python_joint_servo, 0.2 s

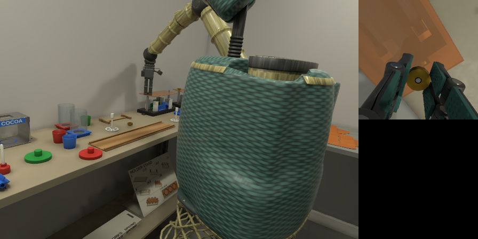R joints 143 -4 1 90 3 -54 125, 816 -181 149, -1 0 -100, -82 57 0, 26. Torso joints 540. Base. Camera -460 670 404, 72 -64 -26, -64 -76 10
arm.servo_j([2.504, -0.065, 0.009, 1.562, 0.056, -0.948, 2.189])
arm.gripper.move(0.026)
torso.move(0.540)
base.move(0.000, 0.000, 0.000)

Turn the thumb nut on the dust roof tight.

arm.servo_j([2.500, -0.066, 0.005, 1.559, 0.057, -0.950, 2.196])
arm.gripper.move(0.000)
